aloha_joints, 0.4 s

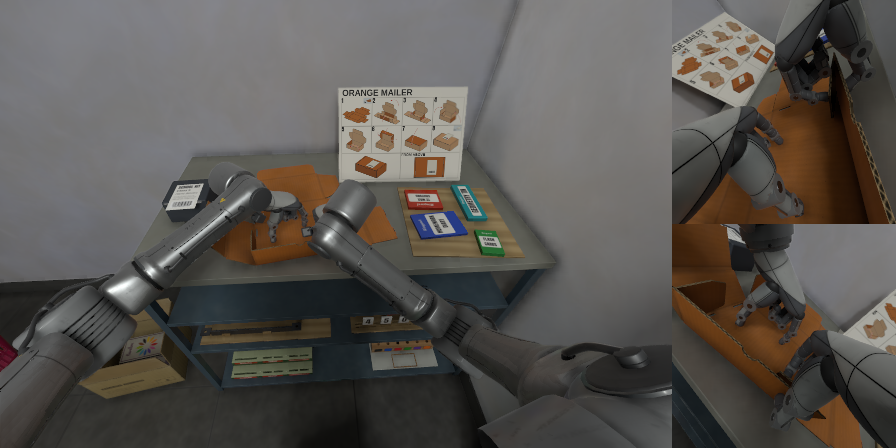R joints 26 20 -28 119 10 -99 39, 602 -160 877, 0 0 -100, 100 3 0, 8, tips 16 30 121, 19 61 121, 7 48 70, -11 45 61. L joints 58 16 -49 78 60 -65 -9, 695 -86 858, 1 0 -100, -37 93 -1, 57, tips 10 0 134, 16 -99 136, 7 -48 68, -11 -46 61. Torso joints 706. Base. Head -19 44. Camera 128 -27 1410, 69 -23 -69, -32 -95 0
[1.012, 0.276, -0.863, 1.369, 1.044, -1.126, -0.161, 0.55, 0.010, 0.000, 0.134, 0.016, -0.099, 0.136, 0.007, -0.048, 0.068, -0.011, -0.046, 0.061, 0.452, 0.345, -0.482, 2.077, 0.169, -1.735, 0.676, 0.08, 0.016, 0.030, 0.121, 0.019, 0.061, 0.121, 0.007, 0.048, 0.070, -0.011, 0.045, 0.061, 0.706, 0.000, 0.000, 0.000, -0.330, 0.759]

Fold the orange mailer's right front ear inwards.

[0.999, 0.268, -0.872, 1.341, 1.048, -1.112, -0.180, 0.40, 0.010, -0.012, 0.135, 0.017, -0.088, 0.137, 0.007, -0.048, 0.068, -0.011, -0.046, 0.061, 0.462, 0.343, -0.480, 2.062, 0.174, -1.732, 0.674, 0.09, 0.016, 0.030, 0.122, 0.018, 0.066, 0.123, 0.007, 0.046, 0.071, -0.011, 0.045, 0.064, 0.705, 0.000, 0.000, 0.000, -0.328, 0.759]
